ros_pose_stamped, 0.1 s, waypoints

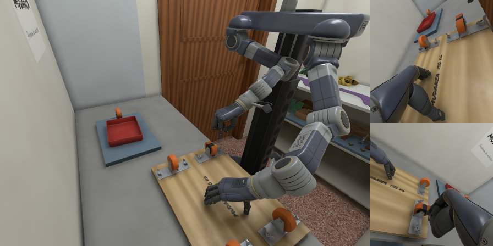R 467 105 116, 23 -3 -97, 92 -33 22, 0, tips 21 44 80, 17 46 124, 6 44 74, -10 40 66, -23 39 60. L 617 304 32, 3 -1 -100, -48 88 -3, 96, tips 16 11 122, 21 -106 124, 4 -106 125, -13 -107 122, -28 -104 102. Base. Camera 929 487 539, -50 -68 -54, -81 58 3
right_pose: {position: {x: 0.4673, y: 0.1048, z: 0.1161}, orientation: {x: 0.812, y: 0.573, z: 0.084, w: 0.079}}
right_gripper: {position: 0.0000}
right_thumb: {thumb_x: 0.0214, thumb_y: 0.0440, thumb_z: 0.0803}
right_index: {index_x: 0.0174, index_y: 0.0464, index_z: 0.1240}
right_middle: {middle_x: 0.0058, middle_y: 0.0439, middle_z: 0.0742}
right_ring: {ring_x: -0.0099, ring_y: 0.0401, ring_z: 0.0662}
right_little: {little_x: -0.0225, little_y: 0.0391, little_z: 0.0599}
left_pose: {position: {x: 0.6173, y: 0.3038, z: 0.0318}, orientation: {x: -0.245, y: 0.969, z: -0.010, w: 0.011}}
left_gripper: {position: 0.0960}
left_thumb: {thumb_x: 0.0156, thumb_y: 0.0114, thumb_z: 0.1223}
left_index: {index_x: 0.0211, index_y: -0.1057, index_z: 0.1242}
left_middle: {middle_x: 0.0039, middle_y: -0.1064, middle_z: 0.1247}
left_ring: {ring_x: -0.0125, ring_y: -0.1069, ring_z: 0.1215}
left_little: {little_x: -0.0282, little_y: -0.1044, little_z: 0.1022}
base: {forward: 0.0000, left: 0.0000, turn_left: 0.000}

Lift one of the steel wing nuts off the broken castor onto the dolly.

right_pose: {position: {x: 0.4775, y: 0.1029, z: 0.1275}, orientation: {x: 0.801, y: 0.592, z: 0.068, w: 0.066}}
right_thumb: {thumb_x: 0.0220, thumb_y: 0.0437, thumb_z: 0.0799}
right_index: {index_x: 0.0167, index_y: 0.0476, index_z: 0.1250}
right_middle: {middle_x: 0.0058, middle_y: 0.0439, middle_z: 0.0741}
right_ring: {ring_x: -0.0099, ring_y: 0.0401, ring_z: 0.0661}
right_little: {little_x: -0.0223, little_y: 0.0382, little_z: 0.0601}
left_pose: {position: {x: 0.6156, y: 0.3039, z: 0.0175}, orientation: {x: -0.250, y: 0.968, z: 0.001, w: 0.000}}
left_thumb: {thumb_x: 0.0185, thumb_y: 0.0073, thumb_z: 0.1233}
left_middle: {middle_x: 0.0019, middle_y: -0.1063, middle_z: 0.1264}
base: {forward: -0.0003, left: 0.0000, turn_left: 0.001}
